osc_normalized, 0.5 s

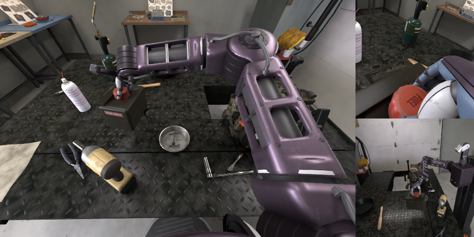R 563 118 259, 5 40 -91, 100 1 5, 44, tips 15 9 105, 14 66 105, 2 66 105, -12 59 102, -23 59 92. Base. Head -12 49. Camera 130 -16 558, 65 -13 -75, -20 -98 0

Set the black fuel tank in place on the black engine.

[-0.046, -0.146, 0.699, 0.002, 0.007, 0.200, 0.27, -0.010, 0.000, 0.000, 0.000, -0.006, -0.001, 0.000, 0.000, 0.000, 0.000, 0.000, 0.000, 0.000, 0.000, 0.000, 0.000, 0.000, 0.000, 0.000, 0.000]
